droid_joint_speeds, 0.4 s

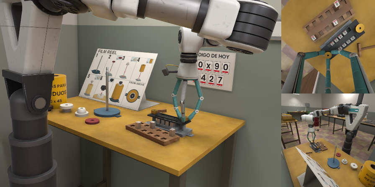R joints 68 58 -76 105 -104 87 -156, 468 -243 864, 0 0 -100, 93 37 0, 24, tips 0 -19 200, 16 9 200, -15 9 200. Torso joints 378. Base. Camera -329 -737 1162, 73 65 -23, 67 -74 3

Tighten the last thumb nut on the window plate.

[-0.06, -0.01, 0.08, 0.00, -0.03, 0.04, 1.91, 0.97, 0.000, 0.027, -0.010, -0.039, -0.016, -0.012, 0.033, -0.022, -0.012, 0.000, 0.000, 0.000, 0.000]
